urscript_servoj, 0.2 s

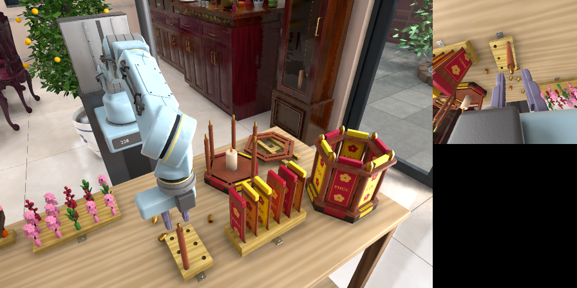R joints 2 61 -4 45 -22 88 -30, 755 -38 197, 0 0 -100, -1 -100 0, 26. Torso joints 524. Camera 1103 -141 615, -72 39 -57, 50 87 -4
servoj([0.0303, 1.0630, -0.0718, 0.7821, -0.3873, 1.5409, -0.5271])
rq_move(162)
set_torso([0.524])

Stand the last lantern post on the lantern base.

servoj([0.0332, 1.0878, -0.0644, 0.8177, -0.3623, 1.4633, -0.4973])
rq_move(180)
